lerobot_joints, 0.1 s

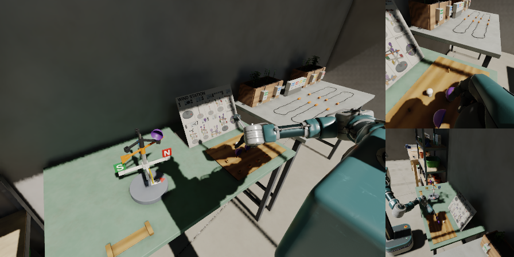R joints 47 64 -73 112 19 -88 151, 521 -349 114, 49 2 -87, 6 -100 1, 36, tips 15 12 124, 15 82 126, 6 43 74, -10 40 66, -21 39 60. Torso joints 731. Base. Camera 88 270 683, 67 -49 -56, -58 -81 2
{"j1.pos": 46.8, "j2.pos": 64.2, "j3.pos": -73.3, "j4.pos": 111.5, "j5.pos": 19.0, "j6.pos": -88.5, "j7.pos": 150.5, "grip.pos": 38, "thumb_x.pos": 15.2, "thumb_y.pos": 11.5, "thumb_z.pos": 124.5, "index_x.pos": 15.0, "index_y.pos": 82.1, "index_z.pos": 125.6, "middle_x.pos": 6.2, "middle_y.pos": 43.3, "middle_z.pos": 73.8, "ring_x.pos": -10.0, "ring_y.pos": 40.0, "ring_z.pos": 66.0, "little_x.pos": -21.0, "little_y.pos": 39.1, "little_z.pos": 59.6, "t1.pos": 731.1, "forward.pos": 0.0, "left.pos": 0.0, "turn_left.pos": 0.0}

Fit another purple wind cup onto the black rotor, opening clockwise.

{"j1.pos": 46.2, "j2.pos": 63.0, "j3.pos": -75.4, "j4.pos": 108.2, "j5.pos": 17.1, "j6.pos": -88.0, "j7.pos": 155.6, "grip.pos": 37, "thumb_x.pos": 15.3, "thumb_y.pos": 11.8, "thumb_z.pos": 124.4, "index_x.pos": 15.1, "index_y.pos": 82.3, "index_z.pos": 125.6, "middle_x.pos": 6.2, "middle_y.pos": 43.1, "middle_z.pos": 73.4, "ring_x.pos": -10.0, "ring_y.pos": 40.0, "ring_z.pos": 65.6, "little_x.pos": -20.6, "little_y.pos": 39.1, "little_z.pos": 59.6, "t1.pos": 731.9, "forward.pos": 0.0, "left.pos": 0.0, "turn_left.pos": 0.0}
